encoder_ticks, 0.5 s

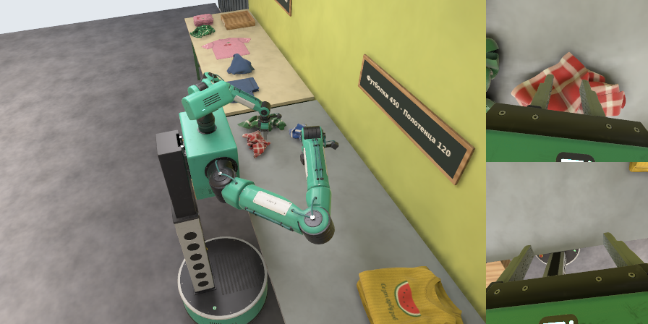R joints 103 55 -80 127 104 -100 74, 446 -221 1249, 8 0 -100, 0 -100 0, 110. L joints 57 80 -88 99 78 -61 3, 457 539 879, 1 1 -100, -34 -94 -1, 42. Torso joints 760. Base. Camera -23 -1190 2297, 13 73 -68, 97 -23 -6
3218,2670,1135,3490,3228,907,2885,110,2693,2955,1052,3175,2930,1356,2082,42,760,0,0,2048

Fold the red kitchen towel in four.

3218,2670,1135,3490,3228,907,2885,110,2679,2943,1057,3160,2927,1369,2195,39,760,0,0,2048
